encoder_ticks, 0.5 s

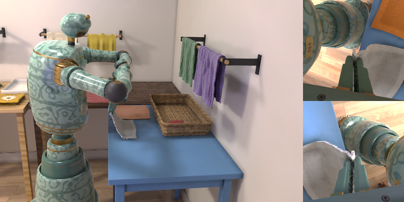R joints 93 49 -89 135 139 -111 33, 285 -171 155, -31 1 -95, -95 1 31, 5. L joints 94 20 -90 120 136 -107 44, 293 31 154, -30 0 -95, 95 -1 -30, 4. Torso joints 298. Base. Camera 253 -1606 715, 16 93 -33, 99 -16 4
3103,2608,1041,3588,3628,785,2423,5,3116,2271,1025,3413,3596,835,2543,4,298,0,0,2048

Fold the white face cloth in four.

3112,2601,1037,3572,3665,777,2414,7,3118,2275,1029,3402,3628,833,2529,0,298,0,0,2048
